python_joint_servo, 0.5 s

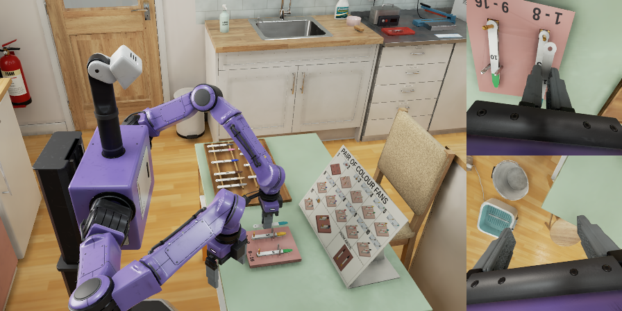R joints 152 78 48 125 -27 -123 129, 383 -317 1052, 0 0 -100, 68 74 0, 94. L joints 124 0 35 83 -20 -62 71, 528 40 877, -1 1 -100, -15 99 1, 13. Torso joints 716. Base. Camera 372 -1056 1910, 3 83 -56, 100 -3 1
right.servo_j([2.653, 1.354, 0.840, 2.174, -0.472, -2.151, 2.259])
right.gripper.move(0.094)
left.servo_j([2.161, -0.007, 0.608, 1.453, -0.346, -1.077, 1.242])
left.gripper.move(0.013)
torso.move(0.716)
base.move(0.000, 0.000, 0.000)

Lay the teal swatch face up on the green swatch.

right.servo_j([2.653, 1.354, 0.840, 2.174, -0.472, -2.150, 2.259])
left.servo_j([2.062, -0.189, 0.640, 1.234, -0.269, -1.142, 1.299])
left.gripper.move(0.000)
